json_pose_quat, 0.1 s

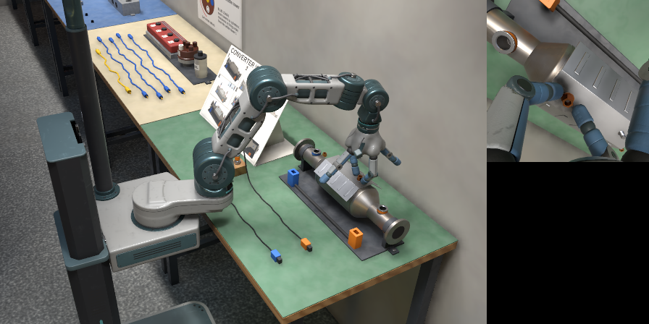R 629 -171 155, 0 1 -100, 3 100 1, 23, tips 0 -21 157, 124 0 139, 0 21 158, -124 0 138. Base. Camera -210 -1246 1118, 33 75 -57, 92 -40 0
{"arm": {"position": [0.629, -0.171, 0.155], "rotation": [0.001, -0.015, -1.000, -0.003], "gripper": 0.023, "thumb": [0.000, -0.021, 0.157], "index": [0.124, 0.000, 0.139], "middle": [0.000, 0.021, 0.158], "ring": [-0.124, 0.000, 0.138]}, "base": [0.000, 0.000, 0.000]}

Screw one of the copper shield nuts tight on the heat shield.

{"arm": {"rotation": [-0.002, 0.223, -0.975, -0.001], "index": [0.124, 0.000, 0.138]}}
